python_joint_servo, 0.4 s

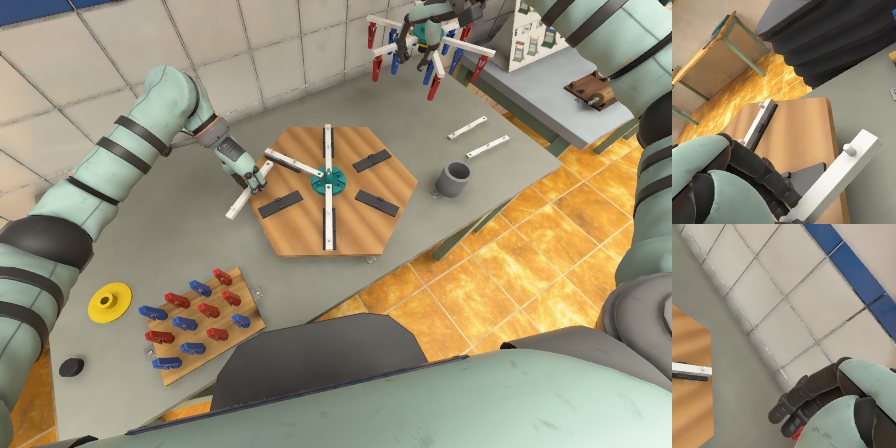R joints 68 65 -42 87 109 -81 22, 585 -259 290, 0 0 -100, 82 58 0, 25, tips 12 21 104, 18 59 106, 3 59 105. L joints 58 30 -38 74 133 -121 -41, 475 94 119, 0 0 -100, 62 79 0, 9, tips 13 -28 104, 17 -50 105, 3 -50 105. Torso joints 278. Base. Camera 108 -14 587, 46 -10 -88, -19 -98 2
right.servo_j([1.194, 1.140, -0.742, 1.522, 1.902, -1.417, 0.387])
right.gripper.move(0.025)
right.move_thumb(0.012, 0.021, 0.104)
right.move_index(0.018, 0.059, 0.106)
right.move_middle(0.003, 0.059, 0.105)
left.servo_j([1.012, 0.522, -0.672, 1.291, 2.319, -2.110, -0.719])
left.gripper.move(0.009)
left.move_thumb(0.013, -0.028, 0.104)
left.move_index(0.017, -0.050, 0.105)
left.move_middle(0.003, -0.050, 0.105)
torso.move(0.278)
base.move(0.000, 0.000, 0.000)

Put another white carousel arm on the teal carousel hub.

right.move_thumb(0.012, 0.020, 0.104)
left.servo_j([1.132, 0.387, -0.774, 1.152, 2.431, -2.262, -0.828])
left.gripper.move(0.000)
left.move_thumb(0.014, -0.039, 0.101)
left.move_index(0.017, -0.042, 0.103)
left.move_middle(0.004, -0.046, 0.103)
